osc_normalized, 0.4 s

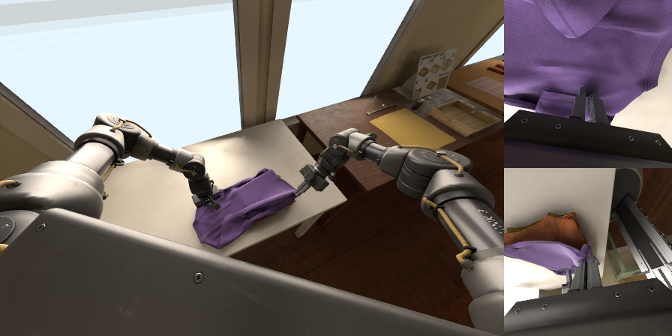R 495 -91 135, -45 46 -77, -76 -65 6, 3. L 389 290 22, 0 0 -100, -70 71 0, 9. Base. Head 14 54. Camera 121 18 788, 56 14 -81, 25 -97 0

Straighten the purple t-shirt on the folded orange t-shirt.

[0.000, 0.000, 0.000, 0.000, 0.000, 0.000, 0.94, -0.003, -0.008, 0.012, 0.000, 0.000, 0.000, 0.60, 0.000, 0.000, 0.000, 0.000, 0.000]
